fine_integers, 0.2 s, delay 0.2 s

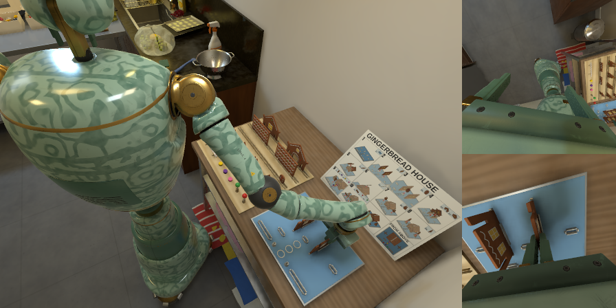R -149 -715 84, 0 0 -100, -87 -50 -1, 6. L 347 223 520, 0 0 -100, 0 -100 0, 110. Base. Camera -477 -337 942, 64 0 -77, 4 -100 3
-14931,-71496,8435,-27144,15728,-44,560,34652,22297,51990,31407,20,4,11000,0,0,0

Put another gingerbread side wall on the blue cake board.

-14919,-71512,7870,-27143,15737,-34,700,34667,22311,51985,31406,21,6,11000,3,3,-1
